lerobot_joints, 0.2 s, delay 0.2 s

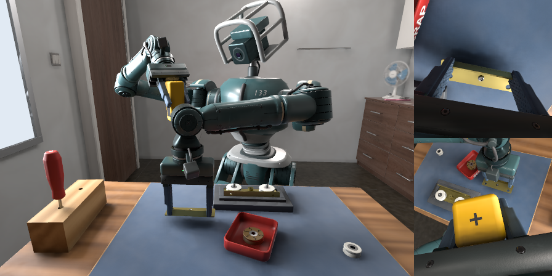R joints 109 51 -74 115 105 -69 15, 435 -80 1073, 39 59 -71, 83 -56 -1, 42. L joints 98 7 -100 59 -79 87 -106, 564 30 846, 0 0 -100, 40 -92 0, 79. Torso joints 253. Base. Camera 966 289 1147, -85 -45 -27, -46 89 -1
{"right_j1.pos": 108.9, "right_j2.pos": 50.7, "right_j3.pos": -73.7, "right_j4.pos": 115.0, "right_j5.pos": 104.7, "right_j6.pos": -68.5, "right_j7.pos": 15.3, "right_grip.pos": 38, "left_j1.pos": 98.1, "left_j2.pos": 7.1, "left_j3.pos": -100.2, "left_j4.pos": 58.7, "left_j5.pos": -78.5, "left_j6.pos": 86.5, "left_j7.pos": -106.0, "left_grip.pos": 72, "t1.pos": 253.0, "forward.pos": 0.0, "left.pos": 0.0, "turn_left.pos": 0.0}

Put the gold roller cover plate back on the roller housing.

{"right_j1.pos": 108.9, "right_j2.pos": 50.7, "right_j3.pos": -73.7, "right_j4.pos": 115.1, "right_j5.pos": 104.6, "right_j6.pos": -68.6, "right_j7.pos": 15.5, "right_grip.pos": 26, "left_j1.pos": 102.6, "left_j2.pos": 10.1, "left_j3.pos": -100.0, "left_j4.pos": 64.1, "left_j5.pos": -75.6, "left_j6.pos": 88.7, "left_j7.pos": -103.8, "left_grip.pos": 61, "t1.pos": 254.2, "forward.pos": -0.1, "left.pos": 0.1, "turn_left.pos": 0.0}
